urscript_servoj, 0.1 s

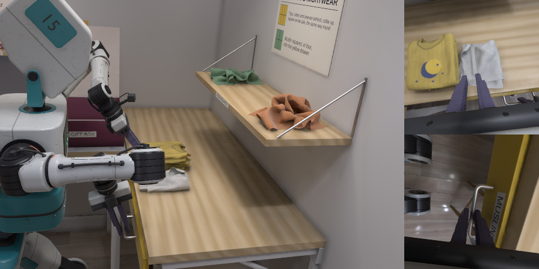R joints 100 16 -115 134 -115 77 -147, 320 -54 711, 31 0 -95, 95 0 31, 15. L joints 134 38 -107 140 -95 77 -79, 395 127 913, 57 0 -82, 0 -100 0, 20. Torso joints 207. Base. Camera 218 -1171 1504, 27 89 -36, 96 -26 9
servoj([1.7403, 0.2748, -2.0049, 2.3325, -2.0101, 1.3385, -2.5667]) # right
rq_move(226) # right
servoj([2.3353, 0.6647, -1.8739, 2.4423, -1.6499, 1.3454, -1.3788]) # left
rq_move(216) # left
set_torso([0.207])
set_base([0.000, 0.000, 0.0000])

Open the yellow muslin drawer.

servoj([1.7386, 0.2603, -1.9994, 2.3392, -1.9954, 1.3497, -2.5533]) # right
